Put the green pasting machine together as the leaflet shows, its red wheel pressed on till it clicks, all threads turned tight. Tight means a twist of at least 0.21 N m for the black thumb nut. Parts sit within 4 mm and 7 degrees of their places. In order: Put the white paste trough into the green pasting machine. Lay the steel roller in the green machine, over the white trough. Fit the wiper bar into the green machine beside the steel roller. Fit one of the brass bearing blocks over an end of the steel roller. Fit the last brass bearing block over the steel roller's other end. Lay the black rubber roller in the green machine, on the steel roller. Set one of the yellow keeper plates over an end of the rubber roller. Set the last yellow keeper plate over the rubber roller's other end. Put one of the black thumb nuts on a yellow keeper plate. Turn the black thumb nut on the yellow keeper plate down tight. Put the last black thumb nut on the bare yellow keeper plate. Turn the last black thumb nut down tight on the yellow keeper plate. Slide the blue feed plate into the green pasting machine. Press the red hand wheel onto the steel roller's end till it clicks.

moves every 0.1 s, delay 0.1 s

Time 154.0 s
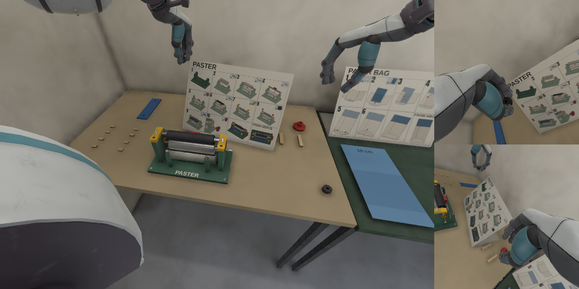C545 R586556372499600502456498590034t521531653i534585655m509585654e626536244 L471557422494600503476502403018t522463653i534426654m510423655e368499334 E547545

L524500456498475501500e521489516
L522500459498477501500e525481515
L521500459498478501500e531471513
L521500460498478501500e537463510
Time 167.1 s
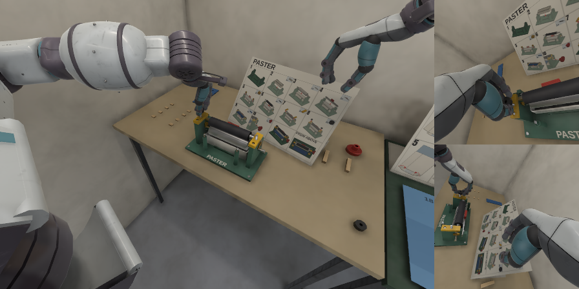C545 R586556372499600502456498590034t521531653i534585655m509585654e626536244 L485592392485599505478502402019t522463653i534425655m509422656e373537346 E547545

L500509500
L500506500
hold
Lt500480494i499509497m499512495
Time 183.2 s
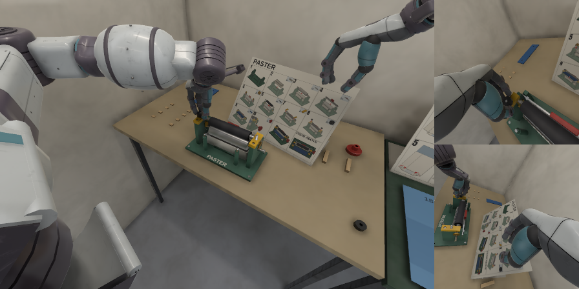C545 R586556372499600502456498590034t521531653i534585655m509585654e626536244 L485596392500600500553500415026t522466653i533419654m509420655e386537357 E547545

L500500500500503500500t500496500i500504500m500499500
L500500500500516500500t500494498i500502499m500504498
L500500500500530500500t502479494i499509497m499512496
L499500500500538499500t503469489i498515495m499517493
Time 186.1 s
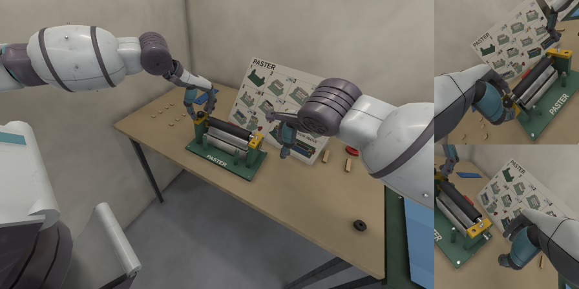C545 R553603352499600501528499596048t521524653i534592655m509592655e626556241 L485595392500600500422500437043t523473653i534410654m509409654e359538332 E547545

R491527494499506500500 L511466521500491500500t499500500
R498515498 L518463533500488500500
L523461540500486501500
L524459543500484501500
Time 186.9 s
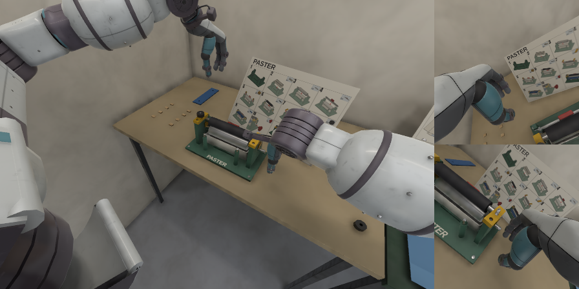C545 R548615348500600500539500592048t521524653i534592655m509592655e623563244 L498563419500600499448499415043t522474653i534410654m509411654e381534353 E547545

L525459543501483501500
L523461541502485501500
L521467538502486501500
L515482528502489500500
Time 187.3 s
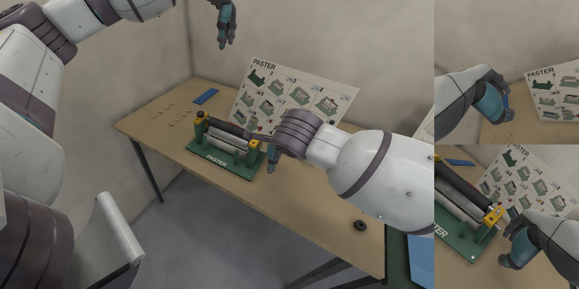C545 R548615348500600500539500592048t521524653i534592655m509592655e623563244 L508546437500600499469499405043t522474653i534410654m509411654e402528365 E547545

L508500516501494500500
L502507508
L500504503501499500500
hold
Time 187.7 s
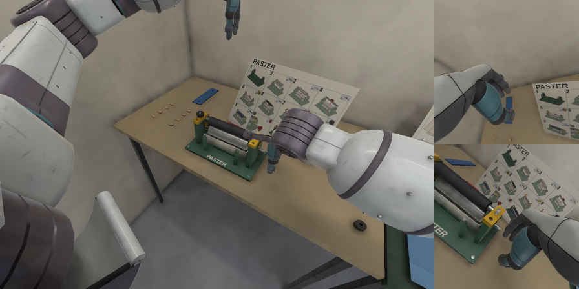C545 R548615348500600500539500592048t521524653i534592655m509592655e623563244 L512543445500600499479499402043t522474653i534410654m509411654e411526369 E547545

hold
hold
L500500500
hold
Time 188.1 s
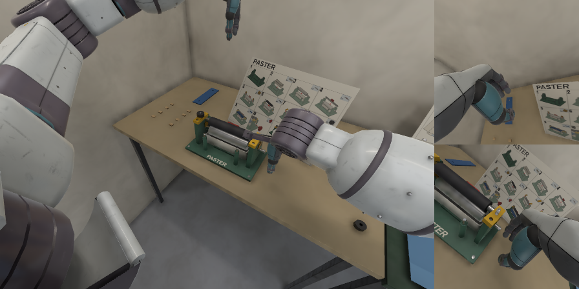C545 R548615348500600500539500592048t521524653i534592655m509592655e623563244 L513543445500600500480500402043t522474653i534410654m509411654e411526369 E547545

hold
R497499503
R494498505500499499500
R494499505
R496500504
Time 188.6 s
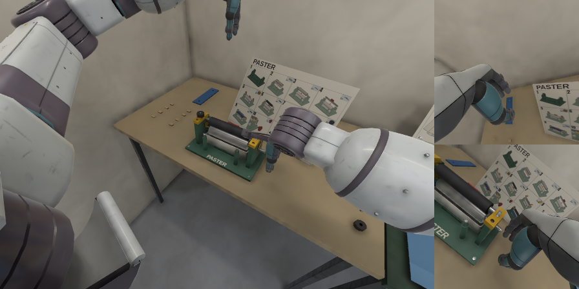C545 R547615349500600500539500592048t521524653i534592655m509592655e622563245 L513543445500600500480500402043t522474653i534410654m509411654e411526369 E547545

R496500503
R496500502
hold
hold
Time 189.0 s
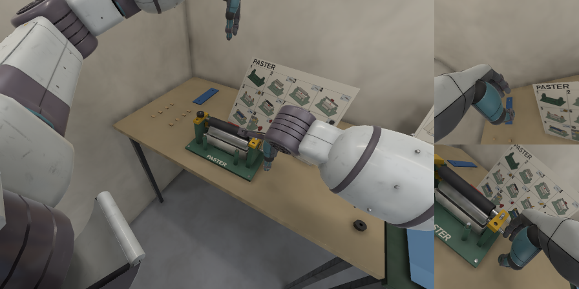C545 R545615351501600500539500592048t521524653i533592655m509592655e620563247 L513543445500600500480500402043t522474653i534410654m509411654e411526369 E547545

Ri501501500
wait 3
Ri502501500
hold
Ri502502500
hold
hold
R497500501
R497500502
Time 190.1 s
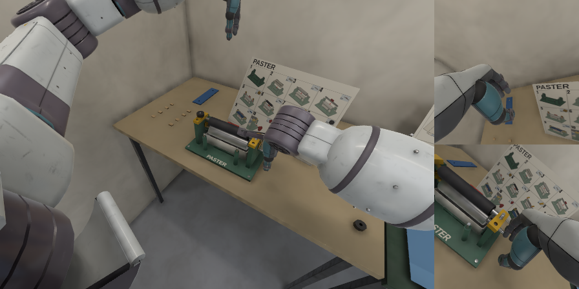C545 R545615351501600500539500592048t521524653i534592654m509592655e620563247 L513543445500600500480500402043t522474653i534410654m509411654e411526369 E547545

R497500502
R497499502
hold
R497500501i502503501
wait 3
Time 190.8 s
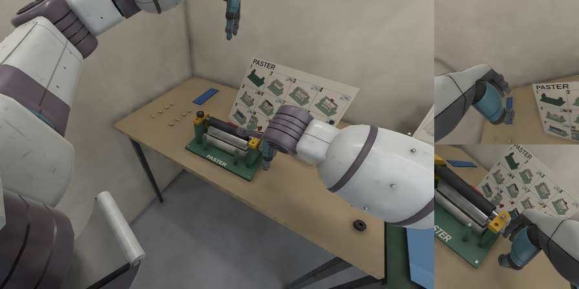C545 R545615351501600500539500592048t521524653i533592655m509592655e620563248 L513543445500600500480500402043t522474653i534410654m509411654e411526369 E547545

hold
Ri502503500
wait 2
R505497496i502504500e506495493
R515494489e514492483
R526494480501497500500i501502500e521493470
R534496473501495500500i499498500e526495458
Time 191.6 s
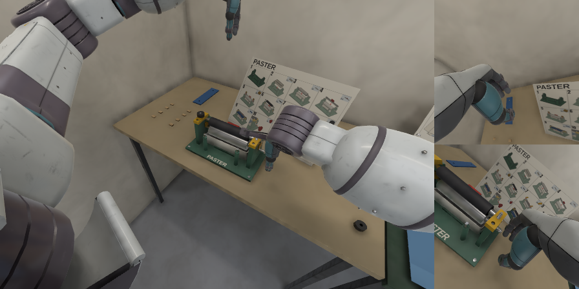C545 R548614349501600500539500592049t521524653i535595655m509592655e623562245 L513543445500600500480500402043t522474653i534410654m509411654e411526369 E547545

R541497466500493500500e529493448
R545499462500492501500e530493438
R546500460500492501500i499499500e527494433
R546499460500492500500e523492432
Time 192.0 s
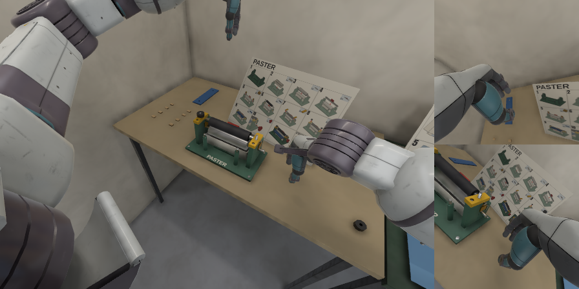C545 R564612335501600501530499595049t521524653i534593655m509592655e634559223 L513543445500600500480500402043t522474653i534410654m509411654e411526369 E547545

R546499460500492500500e518490433
R546499461500492501500e514489432
R546498461500491501500e509489433
R546499461500491500500e505488435
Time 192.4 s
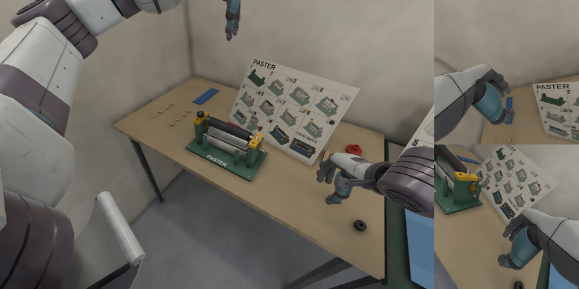C545 R584612318500600502518498598048t521524653i534593655m509592655e643555194 L513543445500600500480500402043t522474653i534410654m509411654e411526369 E547545

R543502464500493500500e501489443
R537504469499494501500
R524510480499496501500
R511514491
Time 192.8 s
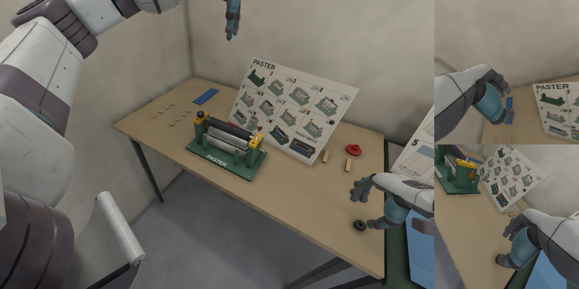C545 R602612303500600502506498600048t521524653i534593655m509592655e644551169 L513543445500600500480500402043t522474653i534410654m509411654e411526369 E547545

R503511498
hold
hold
hold
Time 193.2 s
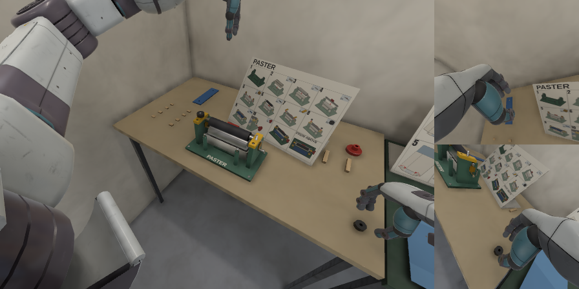C545 R605616301500600502505498600048t521524653i534593655m509592655e643552165 L513543445500600500480500402043t522474653i534410654m509411654e411526369 E547545

R500500499500499500500
hold
hold
hold
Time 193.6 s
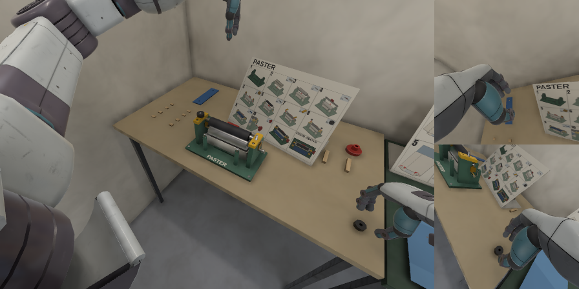C545 R605616301500600502504498600048t521524653i534593655m509592655e643552165 L513543445500600500480500402043t522474653i534410654m509411654e411526369 E547545

R500511501500501500500
R500521501
R500527500
R501525501500501499500e499509503
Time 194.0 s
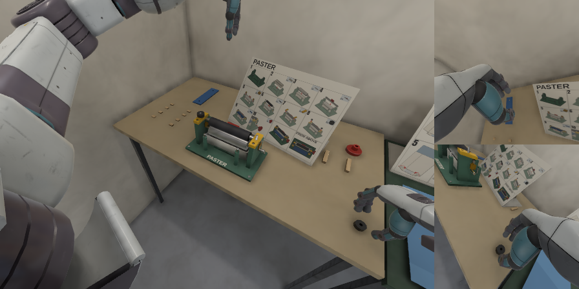C545 R605621301499600502505498600048t521524653i534593655m509592655e643555166 L513543445500600500480500402043t522474653i534410654m509411654e411526369 E547545

R500520500
R500512500
R500506500
R500502500
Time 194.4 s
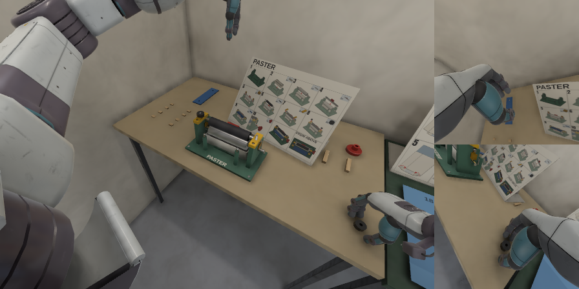C545 R605629301500600502506498600048t521524653i534593655m509592655e642558166 L513543445500600500480500402043t522474653i534410654m509411654e411526369 E547545

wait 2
Rt500503500i500496500m500496500
Rt500505500i500495500m500495500
Ri500495500m500495500
Rt500504500i500495500m500495500
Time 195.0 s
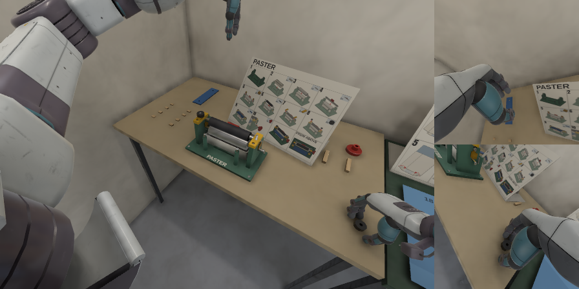C545 R605629301500600502506498600044t521525653i534590655m509589655e642558166 L513543445500600500480500402043t522474653i534410654m509411654e411526369 E547545

Rt500504500i500495500m500495500
Rt500504500i500495500m500495500
Rt500504500i500495500m500495500
Rt500504500i500495500m500495500
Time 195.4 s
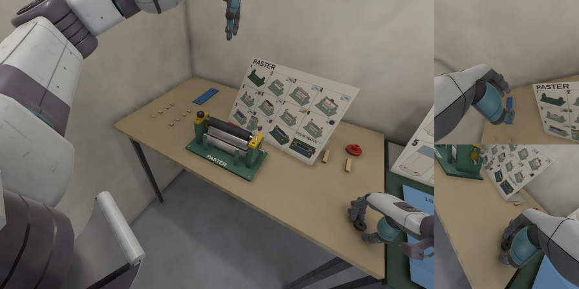C545 R605629301500600502506498600034t521530653i534584655m509583655e642558166 L513543445500600500480500402043t522474653i534410654m509411654e411526369 E547545

Rt500505500i500495500m500495500
Rt500505500i500495500m500495500
Rt500505500i500495500m500495500
R500501500t500501500i500494500m500499500
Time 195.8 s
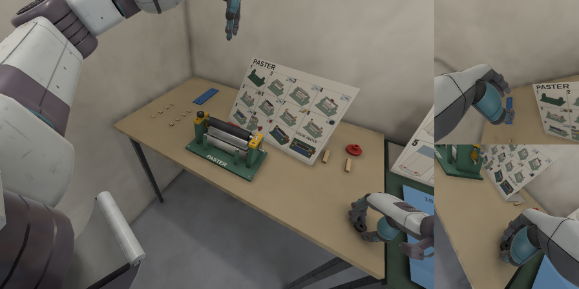C545 R605629301500600502506498600024t522533654i534578655m509578655e642558166 L513543445500600500480500402043t522474653i534410654m509411654e411526369 E547545

Rt500509498i499496499m500496498
Rt501518495i499493497m499493496
Rt502526492i498490496m499489495
hold
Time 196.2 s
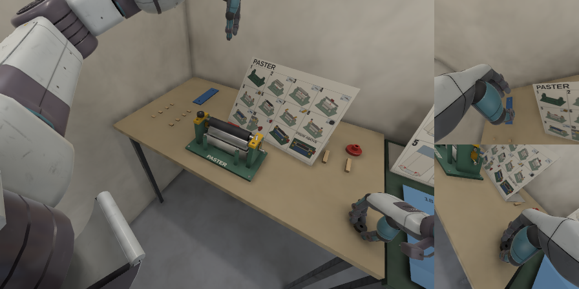C545 R605629301500600502506498600021t521534653i534576655m509576654e642558166 L513543445500600500480500402043t522474653i534410654m509411654e411526369 E547545

R500495500i498489497m500489496
R500485500i498489496
R499473502500499500500t503523493i498488496
R497465504500498500500
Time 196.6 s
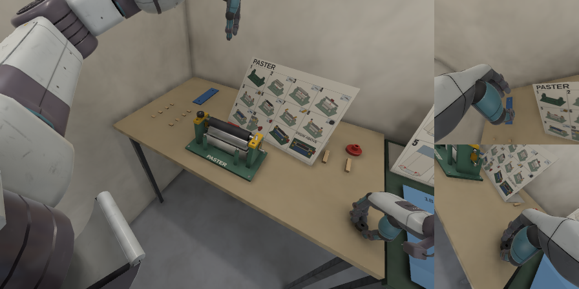C545 R605627301500600502506498600020t521536653i534576655m509576655e642557166 L513543445500600500480500402043t522474653i534410654m509411654e411526369 E547545

R487464512500492500500e504481515
R470470525500482500500e505482533
R458475537500475500500
R454479541499472500500
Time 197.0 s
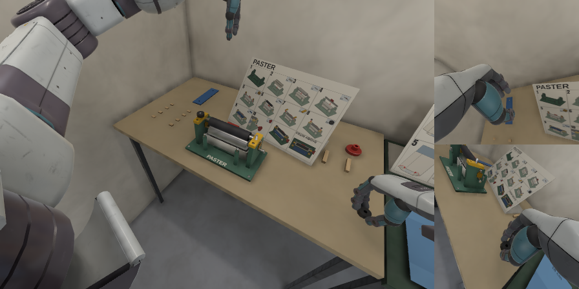C545 R598613307500600502492498600019t521536653i534575655m509576655e644550173 L513543445500600500480500402043t522474653i534410654m509411654e411526369 E547545

R453479541500471501500
R453479540500471501500e494492562
R453479540500472501500e489493566
R453479540500472500500e485498565
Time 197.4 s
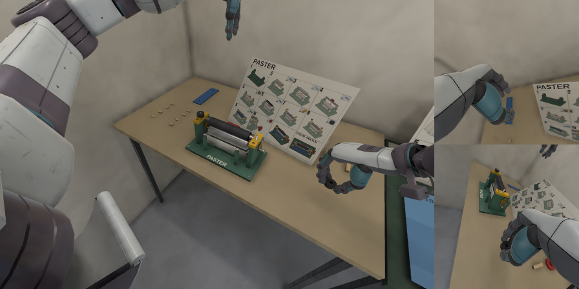C545 R578603323500600501452499588019t521536653i534575655m509576655e643547199 L513543445500600500480500402043t522474653i534410654m509411654e411526369 E547545

R452479540501472501500e480501566
R453480540501472501500e475501567
R453480541500472500500t505524493m499488495e469502568
R453479540500472500500e462501570
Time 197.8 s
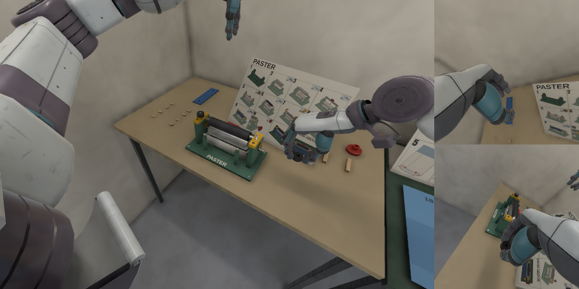C545 R558595340499600501420498560019t521536653i534575655m509576655e635546227 L513543445500600500480500402043t522474653i534410654m509411654e411526369 E547545

R455482538500473500500e459499565
R459485535501475500500e458497558
R469493526501481500500e465500543
R483506514501490500500e480503523
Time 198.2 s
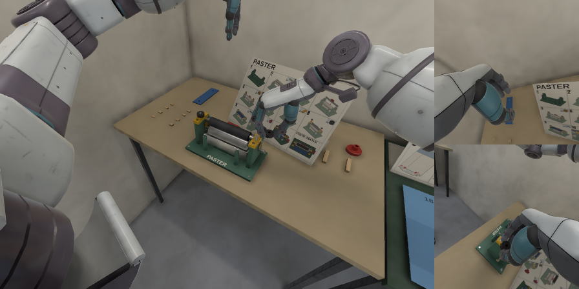C545 R539587357498600500403498524019t522536653i534575655m509576654e618546255 L513543445500600500480500402043t522474653i534410654m509411654e411526369 E547545

R494511505500496500500e492506508
hold
R501501500t503517495i498492497m499491496
Rm499492497
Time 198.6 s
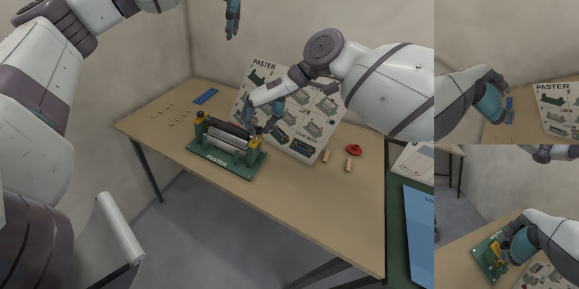C545 R534589361498600500401498514019t522536653i534575655m509576654e611548262 L513543445500600500480500402043t522474653i534410654m509411654e411526369 E547545

hold
Rt502517496
hold
hold
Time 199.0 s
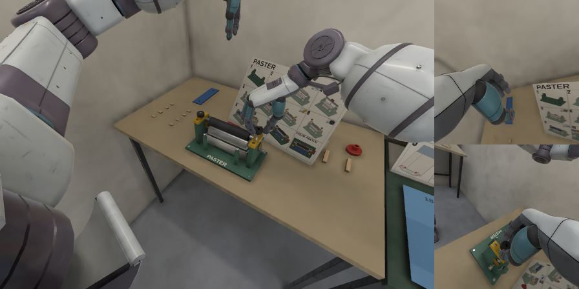C545 R534589361498600500401498514020t523536653i534576654m509576654e612548262 L513543445500600500480500402043t522474653i534410654m509411654e411526369 E547545

R499501500501500500500
R499503501501500499500
R499506501
R500507500
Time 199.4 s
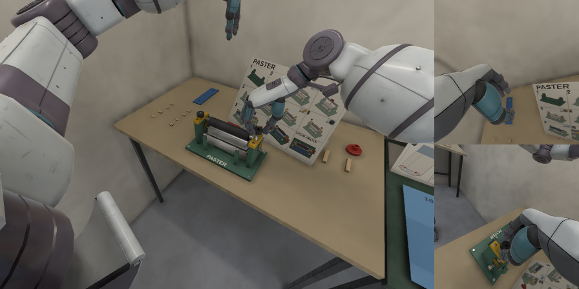C545 R534590361499600501401499514020t522536653i533576654m509576654e612548262 L513543445500600500480500402043t522474653i534410654m509411654e411526369 E547545

R500508500
R501508500
R500509500
R500509500
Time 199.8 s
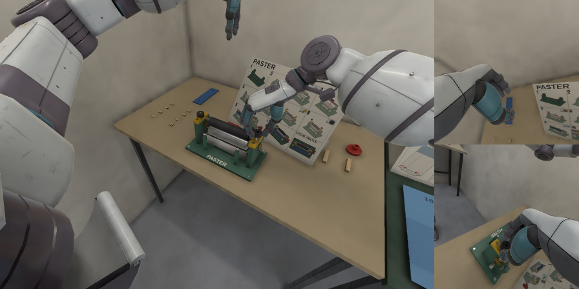C545 R534593361499600501401499514020t522536653i533576654m509576654e611550262 L513543445500600500480500402043t522474653i534410654m509411654e411526369 E547545

Rt501517496
R500501499t501518495
R500501499t501521494i499490497m500490496
Ri499489497
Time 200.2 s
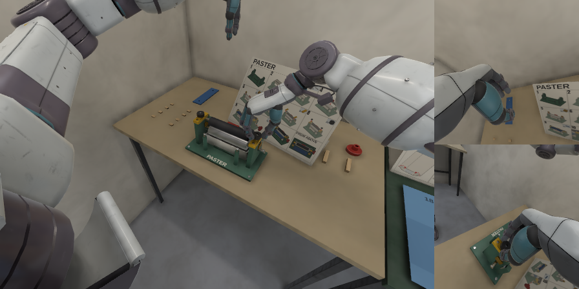C545 R534595361499600501401499514020t522536653i533576654m509576654e611551262 L513543445500600500480500402043t522474653i534410654m509411654e411526369 E547545

Rt502524492i498488496m500489495
hold
R500501499500501500500
R500500500500510500500m499488495e507495493
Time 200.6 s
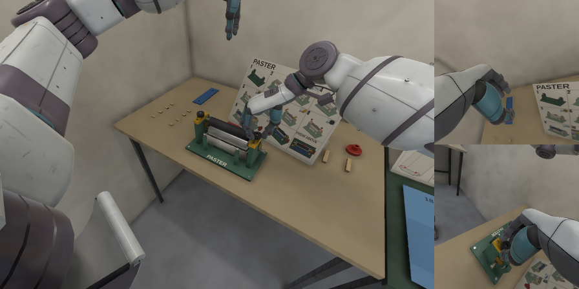C545 R534595361499600501401499514019t521536653i534575654m509576654e612551262 L513543445500600500480500402043t522474653i534410654m509411654e411526369 E547545

R500500500500520500500
R500500500500528500500e519480481
R501500500500534500500
R501500501501536500500t505524493e516468483
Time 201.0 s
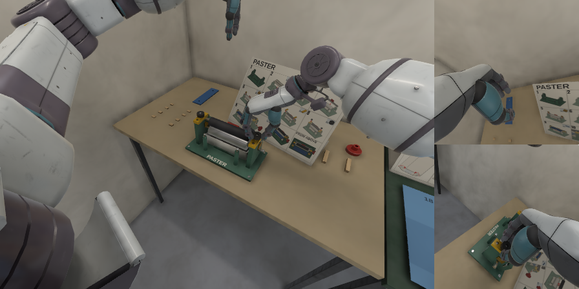C545 R534595361500600501408499539019t520536653i534575654m509576654e616547257 L513543445500600500480500402043t522474653i534410654m509411654e411526369 E547545

R501500501501535500500
R501500500501533500500e507477491
R500500500500533500500e503503496
R500501500500534500500e500529499
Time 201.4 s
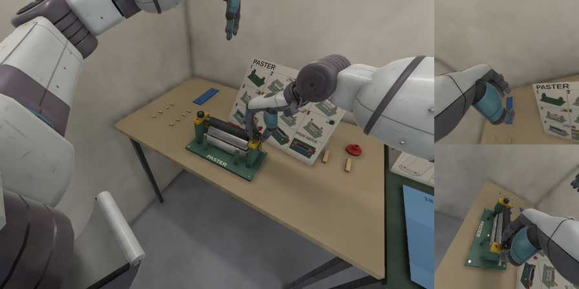C545 R534595361501600501439499579019t521536653i534575654m509576654e621535252 L513543445500600500480500402043t522474653i534410654m509411654e411526369 E547545

R500501500500536500500e495547503
R501501501500539500500e489540510
R501501501500541499500
R500500501500537498500
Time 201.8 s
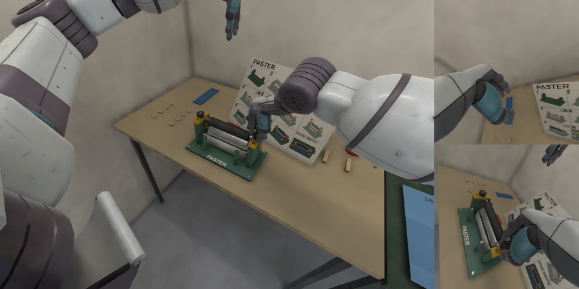C545 R534595361500600501488499599019t521536653i534575654m509575654e619549253 L513543445500600500480500402043t522474653i534410654m509411654e411526369 E547545

R500500501500528499500
R501500500500517499500
hold
R501500501499502499500
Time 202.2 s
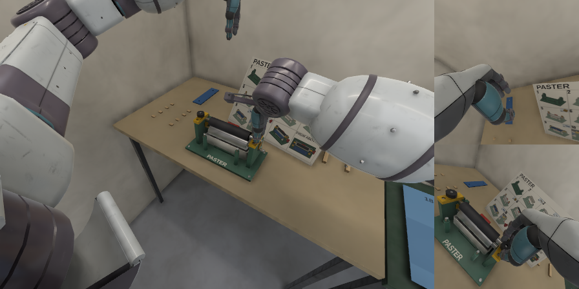C545 R534595361501600501529499596019t521536653i534575654m509575654e614551259 L513543445500600500480500402043t522474653i534410654m509411654e411526369 E547545

hold
hold
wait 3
Rt502513497i499495499m500495498
Rt500499500i500499500m500499500
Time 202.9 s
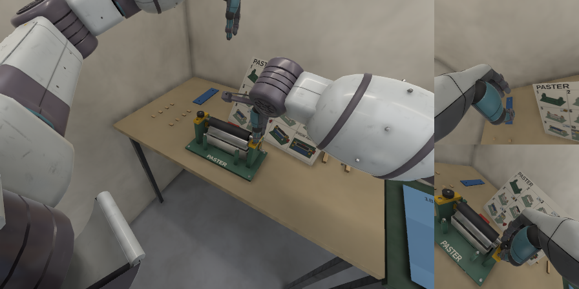C545 R534595361502600501531499595020t521535653i534575654m509575654e614550260 L513543445500600500480500402043t522474653i534410654m509411654e411526369 E547545

Ri500501500m500501500
hold
Rt500501500i500502500m500501500
Rt500500499m500502500
Rt500497500i500506500m500505500
Rt500493499i500510500m500510500
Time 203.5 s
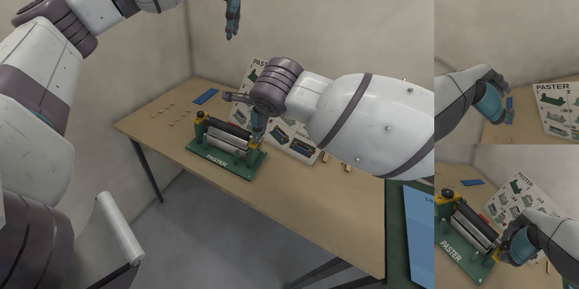C545 R534595361502600500531499595025t521532654i534577655m509577654e613550260 L513543445500600500480500402043t522474653i534410654m509411654e411526369 E547545

Rt500489499i500512500m500512500
Rt500490500i500512500m500513500
Ri500509500m500510500
Rt500498500i500506500
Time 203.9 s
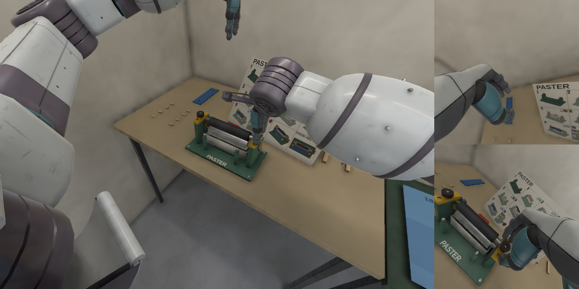C545 R534595361502600500531499595046t521523653i534589654m509589654e613550260 L513543445500600500480500402043t522474653i534410654m509411654e411526369 E547545

hold
Rt500501500
R496501506
R491502516500500501500
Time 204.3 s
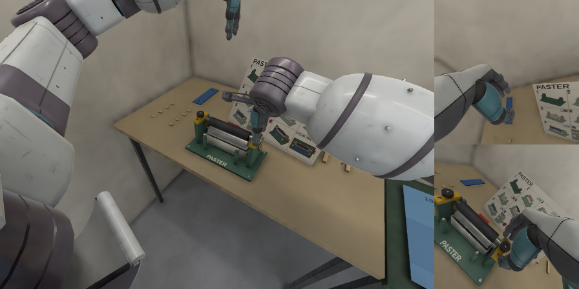C545 R534595361502600500531499595054t521521653i534595654m509595654e613550260 L513543445500600500480500402043t522474653i534410654m509411654e411526369 E547545

R492502524499500502500
R499501527
R509500524e494496506
R518500518e501497499
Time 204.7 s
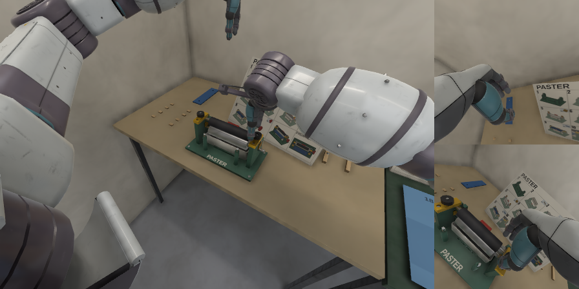C545 R532596370500600499531501595057t522518653i534595654m509595654e608551265 L513543445500600500480500402043t522474653i534410654m509411654e411526369 E547545

R523500507t497505500e508499492
R525501495t493504499e515500485
R521501485t489500500
R511502477t488494500
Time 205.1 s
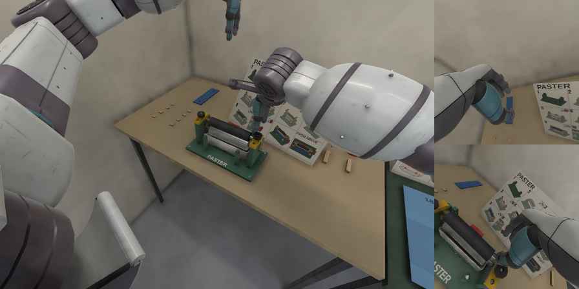C545 R539596374500600499532501595047t529528653i534595654m509595654e610550263 L513543445500600500480500402043t522474653i534410654m509411654e411526368 E547545

R497502476t492490501
R485501481t497489501
R479500492t500493500
R478500504t503497500e489497513
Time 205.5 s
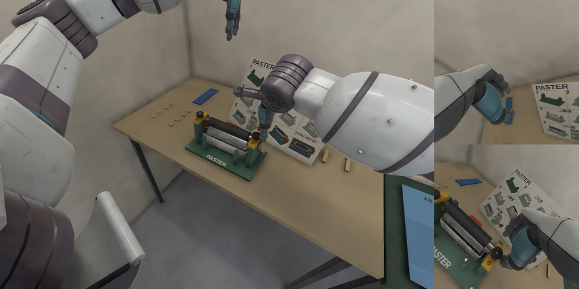C545 R539596366500600500531500595054t516521653i534595654m509595654e613552259 L513543445500600500480500402043t522474653i534410654m509411654e411526369 E547545

R484500514t505500500e487495515
R493500521t507503500
R504500522t507507500
R515500518501500500500t503511500
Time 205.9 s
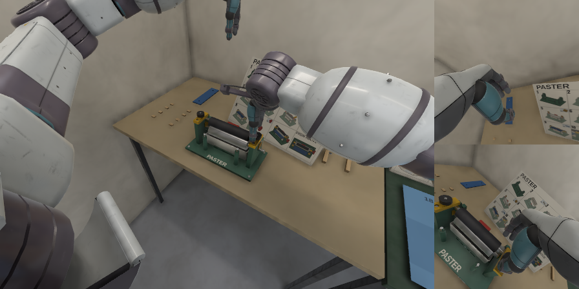C545 R532596370500600499531501595064t520511653i534595654m509595654e609551265 L513543445500600500480500402043t522474653i534410654m509411654e411526369 E547545

R523500508t499512500
R525501496t495510500
R522501486t490507499
R512502478t488499500e516499483
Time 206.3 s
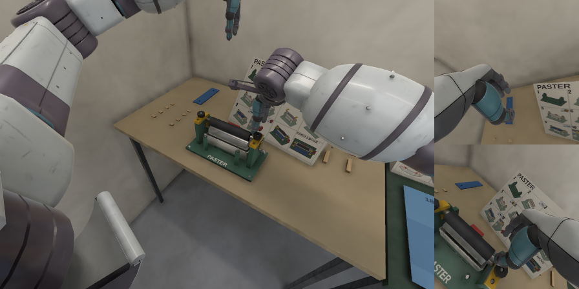C545 R539595374500600500532500595048t531527653i534595654m509595654e610551263 L513543445500600500480500402043t522474653i534410654m509411654e411526368 E547545

R498502477t490492500
R485501481t494489501
R478501492t498489501
R477500504t503490501
